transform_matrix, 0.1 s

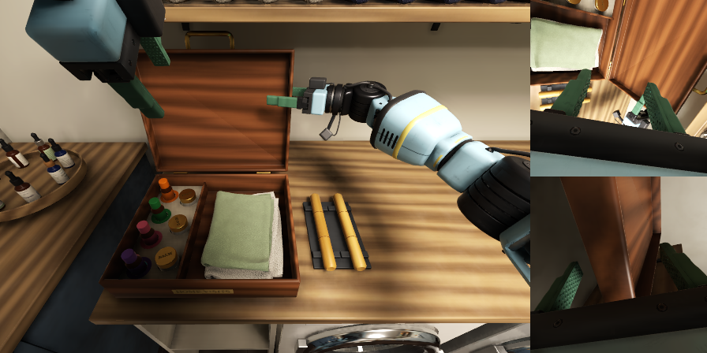R 708 -32 275, 32 95 -5, -93 32 15, 95. L 431 135 404, 55 0 -84, 84 2 55, 65. Base. Head 0 42. Camera 149 1 503, 74 0 -67, 0 -100 0
right matrix: -0.162 -0.934 0.319 0.708 -0.002 0.324 0.946 -0.032 -0.987 0.153 -0.054 0.275; gripper: 0.095
left matrix: -0.014 0.838 0.545 0.431 1.000 0.015 0.002 0.135 -0.006 0.545 -0.838 0.404; gripper: 0.065
base: 0.000 0.000 0.000
head: -0.001 0.733

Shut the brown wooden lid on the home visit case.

right matrix: -0.023 -0.962 0.274 0.674 0.002 0.274 0.962 -0.033 -1.000 0.023 -0.004 0.282; gripper: 0.060
left matrix: -0.014 0.838 0.546 0.430 1.000 0.015 0.002 0.134 -0.006 0.546 -0.838 0.405
head: 0.000 0.732
